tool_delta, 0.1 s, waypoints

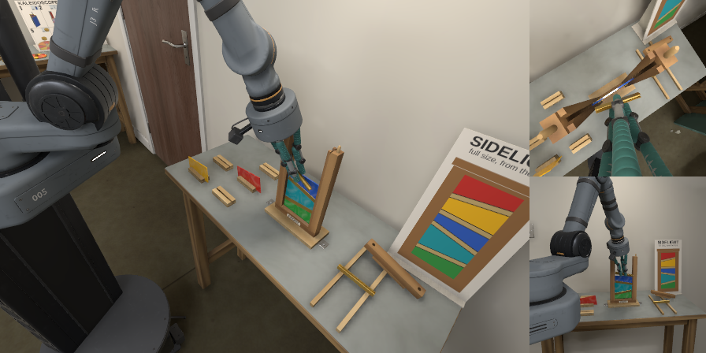R 102 394 500, 40 91 9, 76 -27 -60, 14. Base. Camera 591, 4 63 77, 100 -7 0

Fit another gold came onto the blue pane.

R517502510500499496496 B500500500
